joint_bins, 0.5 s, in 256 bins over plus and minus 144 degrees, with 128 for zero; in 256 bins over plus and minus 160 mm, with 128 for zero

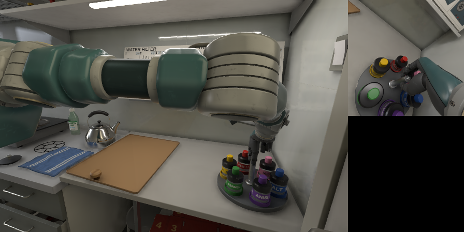R joints 62 92 -83 75 113 -35 -25, 454 -611 981, 0 1 -100, 100 -5 0, 14, tips 15 30 124, 24 58 127, 7 60 126, -9 40 59, -21 40 54. Torso joints 789. Base. Camera -174 -502 1303, 92 29 -27, 31 -95 0

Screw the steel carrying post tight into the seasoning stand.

128 122 130 113 145 110 90 71 128 124 128 128 137 127 128 135 127 128 128 130 128 128 130 128 128 128 128
